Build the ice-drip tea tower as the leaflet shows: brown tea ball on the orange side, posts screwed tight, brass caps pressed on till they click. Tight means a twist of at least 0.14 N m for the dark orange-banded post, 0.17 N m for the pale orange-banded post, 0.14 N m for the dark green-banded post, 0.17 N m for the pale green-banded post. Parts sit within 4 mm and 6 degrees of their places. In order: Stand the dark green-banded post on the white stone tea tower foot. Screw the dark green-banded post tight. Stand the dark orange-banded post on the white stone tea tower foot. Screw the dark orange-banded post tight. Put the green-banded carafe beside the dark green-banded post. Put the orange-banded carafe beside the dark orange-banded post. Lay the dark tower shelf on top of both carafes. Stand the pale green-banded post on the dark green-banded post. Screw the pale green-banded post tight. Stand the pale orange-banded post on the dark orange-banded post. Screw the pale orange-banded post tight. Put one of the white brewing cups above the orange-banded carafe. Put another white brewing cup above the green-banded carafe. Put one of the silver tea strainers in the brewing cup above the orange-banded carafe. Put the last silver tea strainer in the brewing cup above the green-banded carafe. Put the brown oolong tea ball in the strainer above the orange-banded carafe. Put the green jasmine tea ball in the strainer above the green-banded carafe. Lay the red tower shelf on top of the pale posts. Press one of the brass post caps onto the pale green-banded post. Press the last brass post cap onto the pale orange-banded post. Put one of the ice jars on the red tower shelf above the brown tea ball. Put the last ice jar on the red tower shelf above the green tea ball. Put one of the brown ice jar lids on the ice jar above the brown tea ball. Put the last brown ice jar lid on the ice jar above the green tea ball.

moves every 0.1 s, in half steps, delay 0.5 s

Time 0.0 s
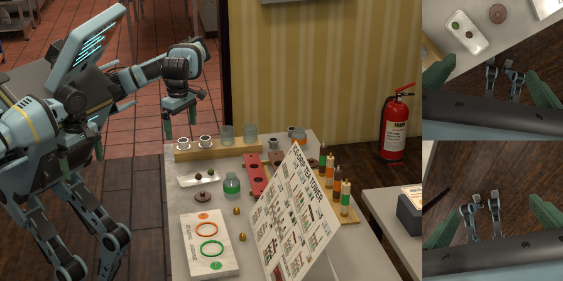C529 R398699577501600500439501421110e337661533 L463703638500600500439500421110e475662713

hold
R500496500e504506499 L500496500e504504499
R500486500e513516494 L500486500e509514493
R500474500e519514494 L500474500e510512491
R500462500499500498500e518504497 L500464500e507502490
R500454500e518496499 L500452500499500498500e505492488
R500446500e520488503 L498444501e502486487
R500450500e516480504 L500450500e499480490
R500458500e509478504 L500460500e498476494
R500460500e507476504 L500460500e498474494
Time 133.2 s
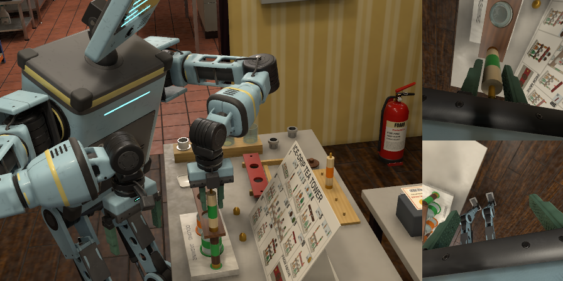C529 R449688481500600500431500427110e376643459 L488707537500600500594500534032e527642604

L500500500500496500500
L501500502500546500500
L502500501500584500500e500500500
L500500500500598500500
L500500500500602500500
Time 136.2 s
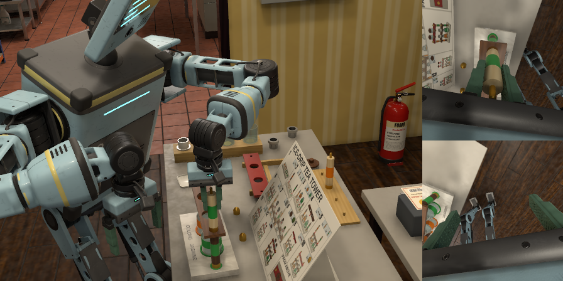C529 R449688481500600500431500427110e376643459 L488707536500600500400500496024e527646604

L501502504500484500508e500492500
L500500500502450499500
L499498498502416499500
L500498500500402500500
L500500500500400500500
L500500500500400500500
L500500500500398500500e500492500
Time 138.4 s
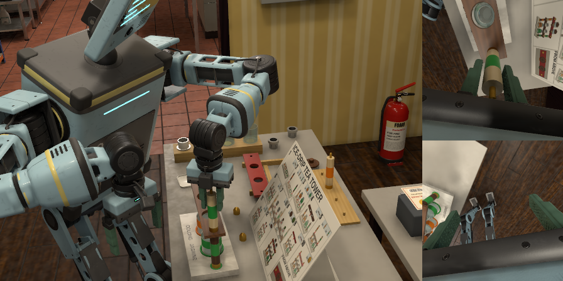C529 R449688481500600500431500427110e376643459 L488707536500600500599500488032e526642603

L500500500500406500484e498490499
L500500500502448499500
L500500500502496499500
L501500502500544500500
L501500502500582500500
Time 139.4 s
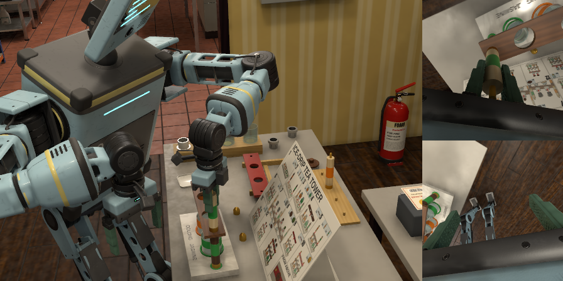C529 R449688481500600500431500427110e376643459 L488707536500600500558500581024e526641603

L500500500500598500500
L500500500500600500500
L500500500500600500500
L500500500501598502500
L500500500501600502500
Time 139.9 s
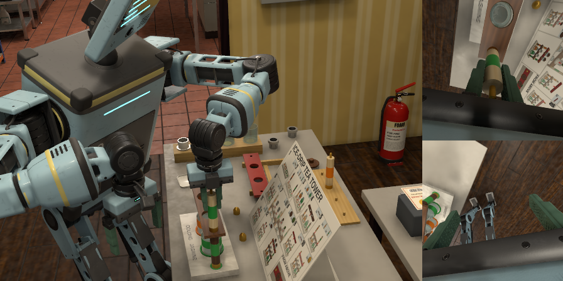C529 R449688481500600500431500427110e376643459 L488707536500600500600500499024e526643603

L498500501500600500500e500500500
L498500501500600500500
L498500501501600502500
L499500502501598502500
L499500502501600502500
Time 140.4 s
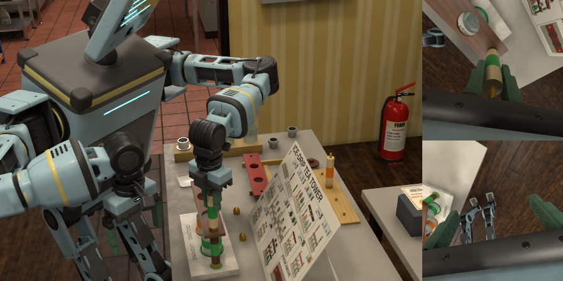C529 R449688481500600500431500427110e376643459 L488707536500600500558500418024e527644603

L499500502502600501500
L499500502502600499500e499498498
L499500502500598500500
L499500502500582500500
L501500502500566500500
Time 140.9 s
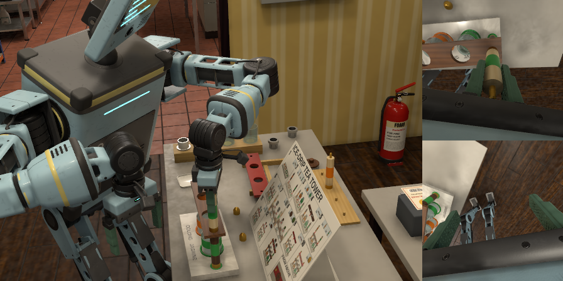C529 R449688481500600500431500427110e376643459 L488707536500600500467500406024e527645604

L500500500500562500500
L500500500500558500500
L500500500500536500500
L500500500500512500500
hold
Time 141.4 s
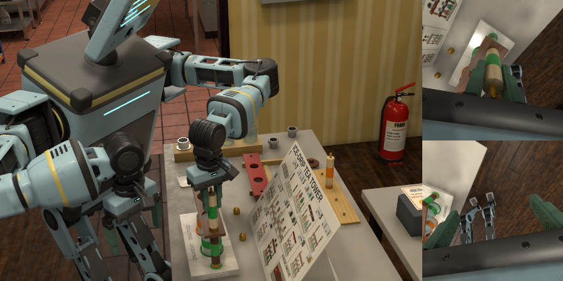C529 R449688481500600500431500427110e376643459 L488707537500600500407500463024e527646604

hold
L500500500500502500512
hold
hold
hold
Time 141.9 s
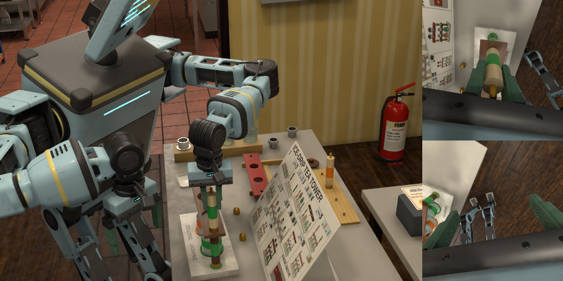C529 R449688481500600500431500427110e376643459 L488707536500600500400500495024e527646604

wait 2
L500480500
L500456500
L502428499500498500500
L505408503500496500512e498446509
L522404519500490500500e506444529
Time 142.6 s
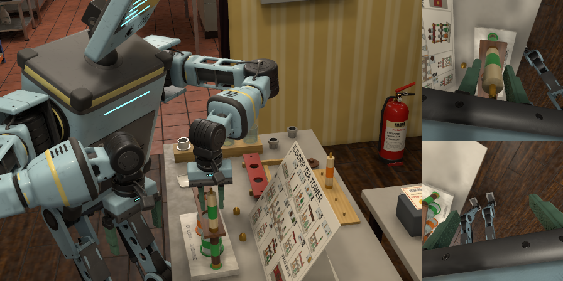C529 R449688481500600500431500427110e376643459 L488707536500600500400500496036e527646604

L543414540501484502500e517458553
L561438560501476502500e525472574
L570458571502470499500e527482586
L575476574502470499500e524492591
L577486574500468500500e520502590
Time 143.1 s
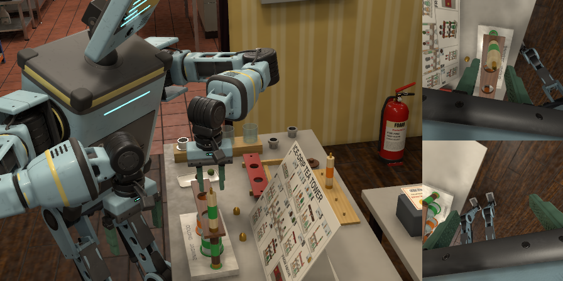C529 R448688481500600500431500427110e376643459 L490687538500600499400500492048e527635607

L576494576500468500500e514504594
L578500577502468499500
L578506575502468499500
L578510575502468499500
L575512574502468499500
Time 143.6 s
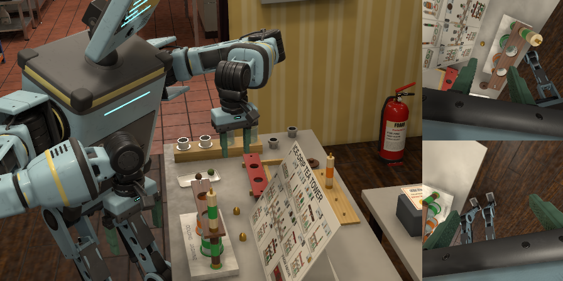C529 R449688481500600500431500427110e376643459 L507677555500600500405500469048e533631625

L576514576500468500500e491516577
L578518575500468500500e487512572
L575520574502468499500
L576526576502468499500
L576528576500470500500
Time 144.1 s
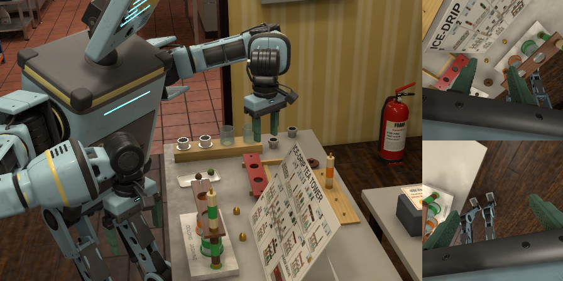C529 R449688481500600500431500427110e376643459 L528677576500600500419500441048e535634650

L575532574500470500500
L575534572501470498500
L572540571501470498500
L570542569500470500500e487510529
L570548569500470500500
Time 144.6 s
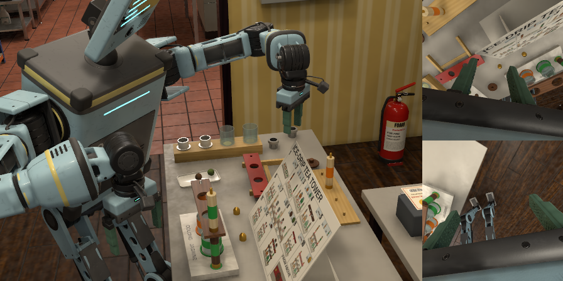C529 R449688481500600500431500427110e376643459 L550683596499600500441500419048e532639670

L569554567501472498500
L562568563501474498500
L556578557502476499500
L538584539500484500500
L523584522499492498500
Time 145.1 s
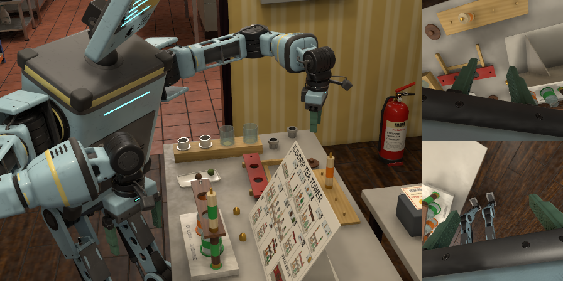C529 R449688481500600500431500427110e376644459 L572695618499600500469499405048e527645681

L511568509
L502548501
L499524498
hold
hold
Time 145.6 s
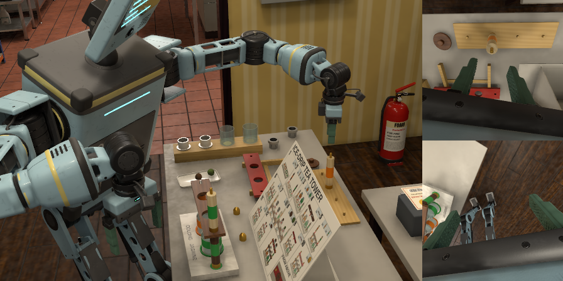C529 R449688481500600500431500427110e376643459 L585717631499600500487500401048e527651681

L499516498
L499534496
L499544496e504508491
L499548498e505508488
L500550500
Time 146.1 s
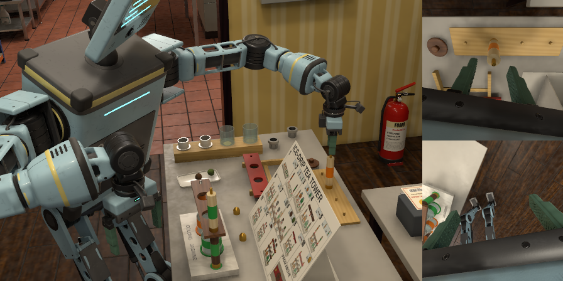C529 R449688481500600500431500427110e376643459 L586723631500600500487500401048e528653681

L498552501
L498542501
L500530500
L500516500
hold
